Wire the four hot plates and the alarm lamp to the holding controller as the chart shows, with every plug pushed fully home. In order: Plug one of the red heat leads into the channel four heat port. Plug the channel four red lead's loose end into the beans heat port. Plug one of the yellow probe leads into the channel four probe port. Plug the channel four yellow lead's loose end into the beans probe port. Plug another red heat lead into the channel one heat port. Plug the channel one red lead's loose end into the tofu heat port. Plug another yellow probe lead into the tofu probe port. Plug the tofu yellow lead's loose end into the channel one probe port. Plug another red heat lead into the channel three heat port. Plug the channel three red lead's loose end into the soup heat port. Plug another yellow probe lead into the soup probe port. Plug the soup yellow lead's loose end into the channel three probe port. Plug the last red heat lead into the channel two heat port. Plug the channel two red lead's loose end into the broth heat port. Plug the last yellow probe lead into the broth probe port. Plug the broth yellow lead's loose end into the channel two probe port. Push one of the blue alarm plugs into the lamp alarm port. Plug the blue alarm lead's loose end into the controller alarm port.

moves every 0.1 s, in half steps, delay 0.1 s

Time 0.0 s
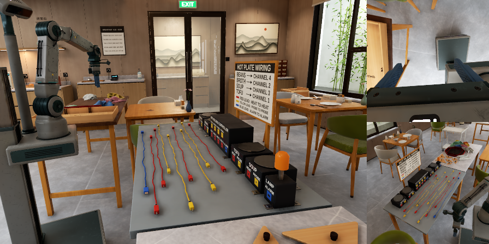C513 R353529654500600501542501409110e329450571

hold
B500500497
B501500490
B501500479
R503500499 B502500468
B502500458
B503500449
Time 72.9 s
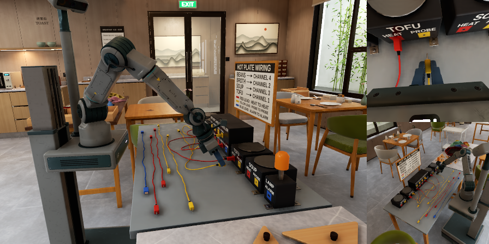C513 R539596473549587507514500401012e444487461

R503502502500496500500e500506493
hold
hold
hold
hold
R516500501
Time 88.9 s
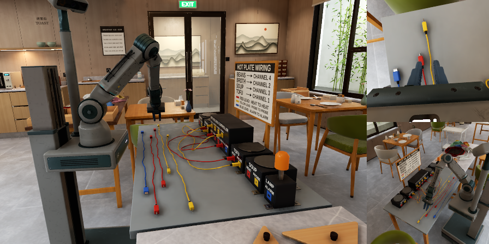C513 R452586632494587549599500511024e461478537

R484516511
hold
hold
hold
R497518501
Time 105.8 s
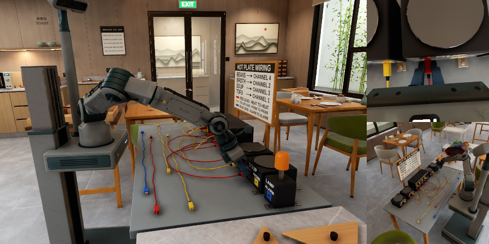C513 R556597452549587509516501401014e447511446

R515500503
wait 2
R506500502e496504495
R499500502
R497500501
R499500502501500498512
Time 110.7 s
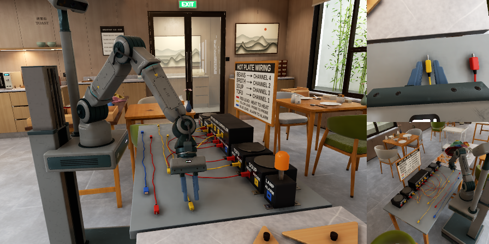C513 R504600411508587451401500484023e453483474

hold
hold
R500500500
R500500500500500500477
hold
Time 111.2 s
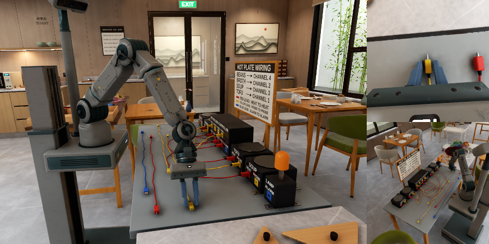C513 R504602411508587451401500484018e454484474

hold
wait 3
R502490501500494500500
R506478502500486500500
R509464504500476500500
R515458507500466500500
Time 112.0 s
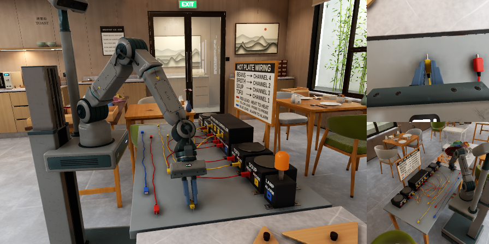C513 R505599411511587451403500477012e450481474

R521458511500460500500e452472483
R527460513500458500500e451478476
R532466516502458501500e457486475
R539470521502458501500e464492474
R541478524501458498500e468500472
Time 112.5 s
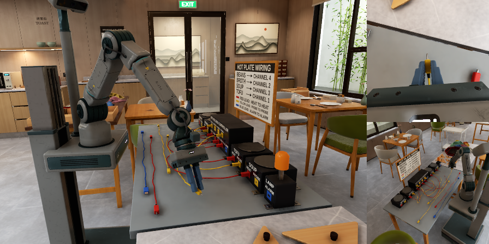C513 R510590414526587457415500448012e441476470

R543484525501458498500
R545490527500458500500
R548494526500460500500
R546502528500460500500
R545504527501458498500
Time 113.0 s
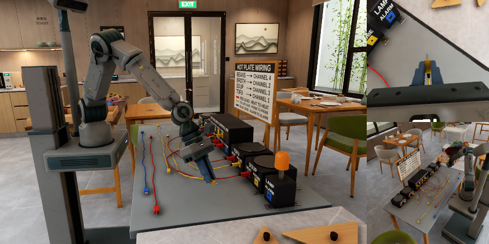C513 R522586420539587469439500421012e435478462

R544508528503458499500
R545510527502458501500
R544516528500458500500
R542518527500458500500e493564448
R541520524501458498500e496572447
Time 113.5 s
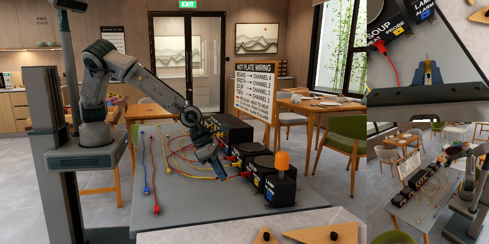C513 R534589428548587488475500403012e432493447

R540522523501458498500e502574453
R536524521501460498500e506574461
R533524519500464500500e510570470
R527524513500472500500e515558481
R520520510500480500500e512542489
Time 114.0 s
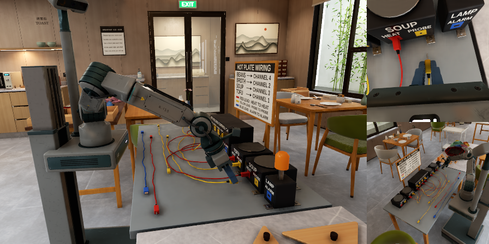C513 R543594433549587505509501400012e434510438

R510512507e506522494
R503504502
R500500500498500499500
R500500500
hold
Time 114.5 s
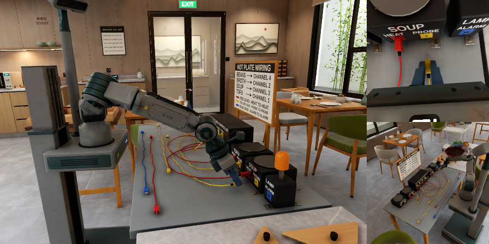C513 R545597434549587508515500401012e434513437

hold
hold
hold
R502498501
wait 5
R518500502
R534500503500498500500
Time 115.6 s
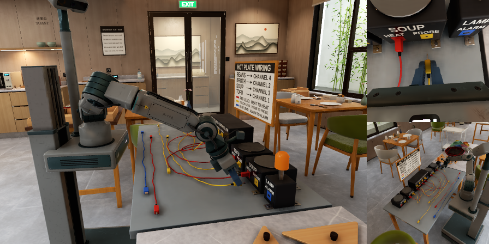C513 R546596434550587507515500401012e435514438

R544500505
R540500504
R531498503499500497500
R524500504
R521500501
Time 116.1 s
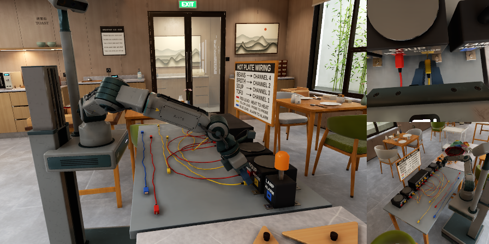C513 R555596435550586508516500401012e443518441

R524500504
R528500504
R527500503
R526500505
hold
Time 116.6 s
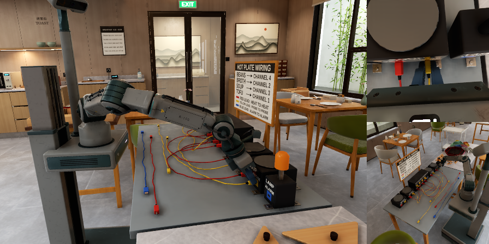C513 R558596436548587508516500401012e447520443

R517500504
R517500504
hold
R508500503
R502500501
R499500502
R501500503501500498512
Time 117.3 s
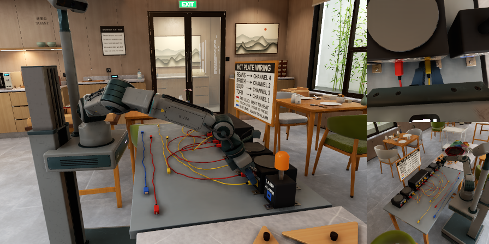C513 R558596436550587507516499401012e446519442

R501500503
R500500500
hold
R498496496
R494486498
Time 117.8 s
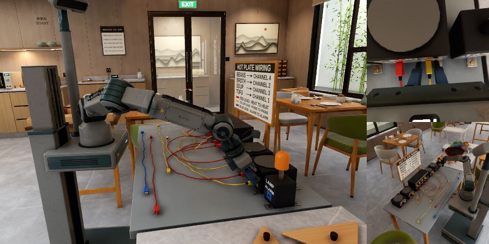C513 R558596436550586508516500401024e446519442

R486472500e483484494
R474452511500492500500e469472489
R461436527500482500500e455460488
R449434553500470500500e448454488
R441442576500462500500e447462487
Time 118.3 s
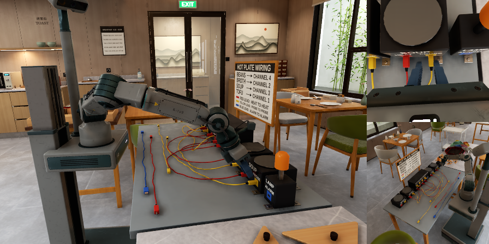C513 R552586439550586512524499403024e437511440

R439454591501458503500e451472487
R439462598501458503500
R440472604502458501500
R440478607502458501500
R442484605502458501500e477492495
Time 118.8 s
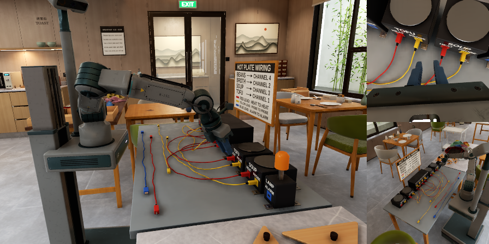C513 R537575463542586528556499417024e426504438

R442486608502458501500e484498495
R440490607502458501500e491502496
R442490605502456501500
R443494606502456501500
R443496606502458501500
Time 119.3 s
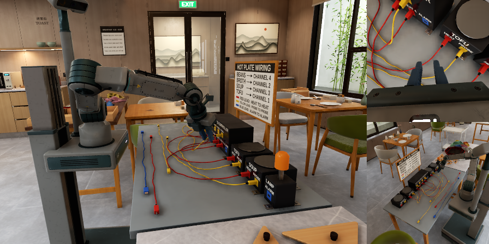C513 R522572490529587541582499443024e424503438

R443498606502458501500e518504505
R443498606500458500500e526510505
R444500604500458500500
R444502604501460503500
R445504603501458503500
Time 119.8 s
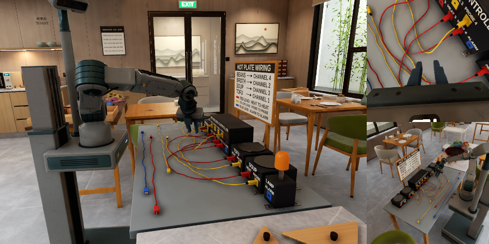C513 R508572517512587549597499477024e430503440

R447506604500460500500
R446508606500472500500e548496529
R447508608500486500500
R448512607
R450514606
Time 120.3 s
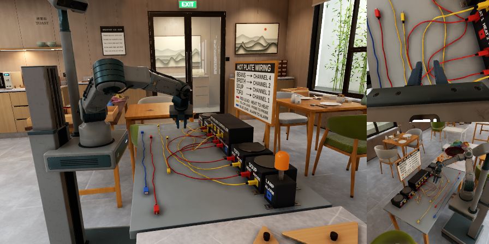C513 R494573544499587550600500501024e443500449

R450516606
R450520606e551462576
R450524606
R453528603
R456534598
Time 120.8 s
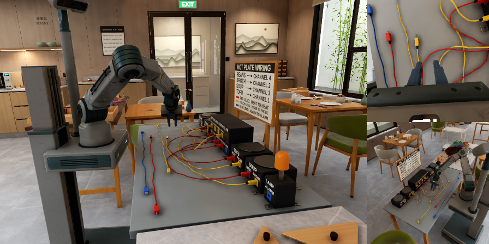C513 R481579572499587550600500501024e455489471

R461542587
R474542562
R485538533
R494522513
hold
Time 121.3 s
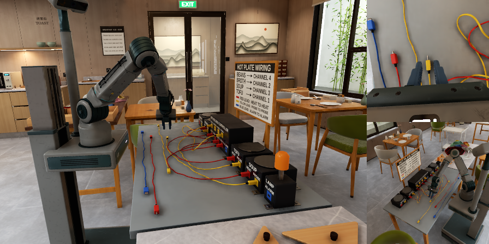C513 R473589588499587550600501501024e462483491

R500500500
hold
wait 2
R498500499
hold
hold
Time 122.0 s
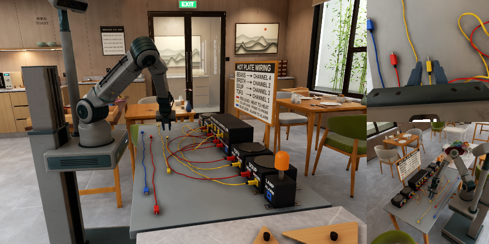C513 R473589588499587550600500501024e462483492

hold
R500518500
R502538501
R502550501e519508536
R503550499
R501538498
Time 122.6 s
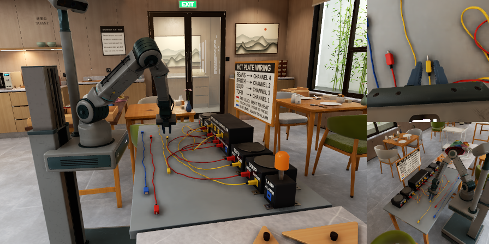C513 R473597589499587550600501501024e466484498

R500524500
R500510500
hold
hold
R500500500501500498476
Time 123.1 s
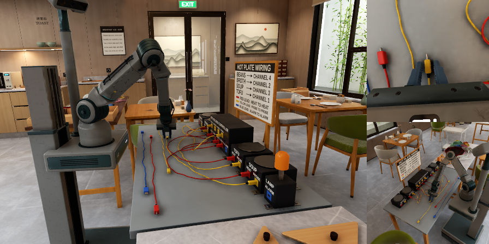C513 R474601588499587550600500501024e466484502

hold
hold
hold
hold
hold
R503486499500504500500
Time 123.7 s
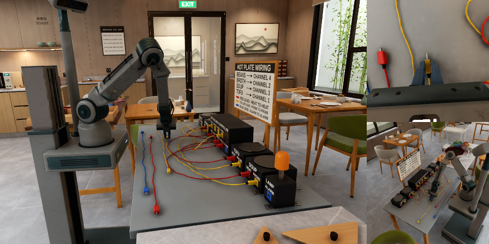C513 R474602589499586550600500501012e466483504

R507472497500510500500
R514452493500522500500
R520442487500532500500
R529438481500538500500
R536442473500538500500
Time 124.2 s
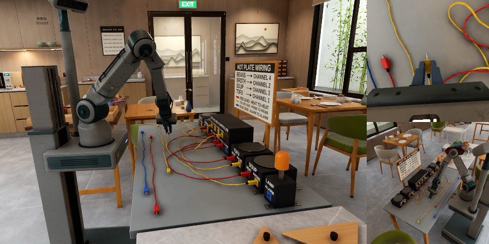C513 R478590586510586549598500481012e454472503

R543450466500538500500
R548456459500538500500
R549464458500538500500
R551470454500538500500
R553476451500538500500
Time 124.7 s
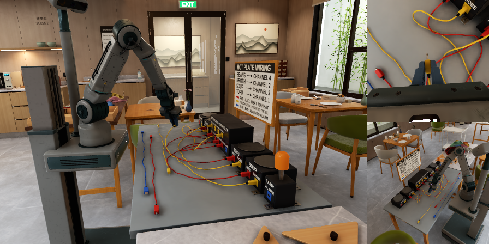C513 R490579576525587543586500449012e442463501

R554480449498538499500
R555484448498540499500
R555488448500540500500
R557492449501538498500
R558496447500538500500
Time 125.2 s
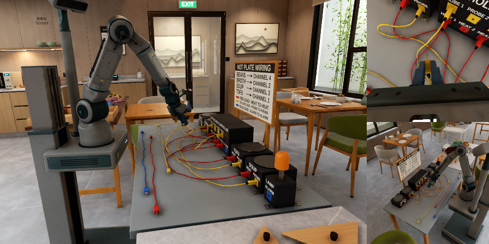C513 R504576563538587532564501423012e436459505

R556498450498538499500
R555502448498540499500
R556506450498538499500
R556512450500538500500
R555518455500538500500
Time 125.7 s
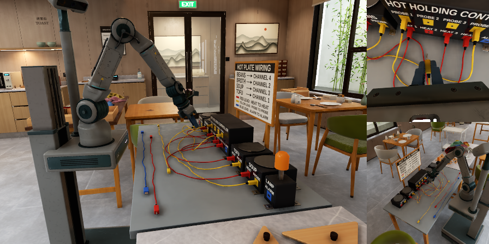C513 R517577551546587519538500407012e437459513

R551520462498534499500
R541522477498526499500
R530520486498516499500
R516512494
hold
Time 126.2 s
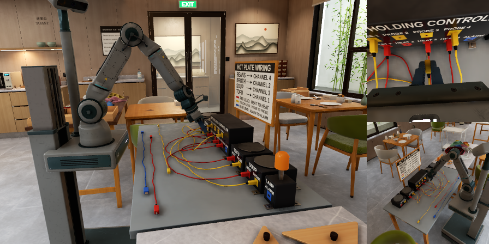C513 R528582544549587508516500401012e445463525

hold
R500500500
R503500502
R518500502e514508478
R531500503499500502500e524516466
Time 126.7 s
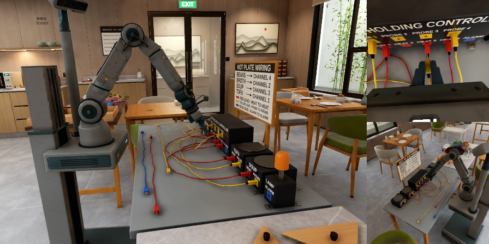C513 R529582545549587508516500401012e446464523

R541500503e531520467
R542500506e529520478
R533500505e521516485
R526500505e515512491
R521498504e513510494
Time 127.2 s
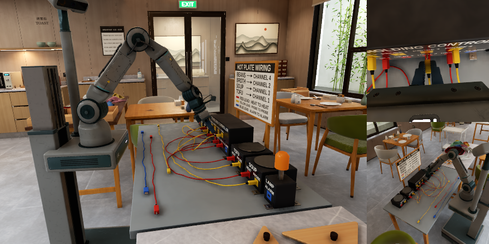C513 R538582545548587507516499401012e452468518

R526498505e513510494
R528500504e515512495
R526500505e515512495
R524502504e512510500
Re505504503
